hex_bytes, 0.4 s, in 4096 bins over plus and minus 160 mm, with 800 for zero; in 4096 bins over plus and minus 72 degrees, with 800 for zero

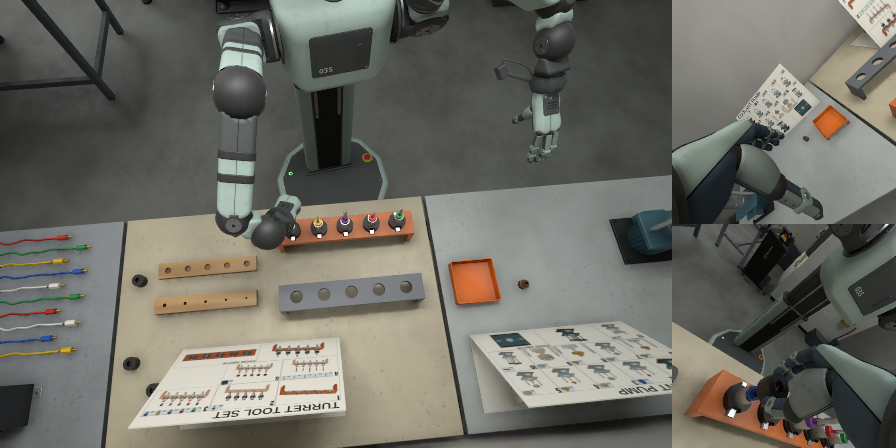R -123 892 338, 3 100 0, 23 -1 97, 27, tips 13 19 104, 20 57 105, 5 58 105, -9 36 47. L 413 732 461, 0 100 0, -23 0 97, 81, tips 13 10 103, 18 -89 104, 3 -89 105, -11 -90 102. Base. Camera 1087, 0 94 34, 100 0 0

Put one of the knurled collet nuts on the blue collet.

8077FE9B6800800800DA4800800800800800800800800800800800800800800800800800800000800800800800800800800800800800800800800800800
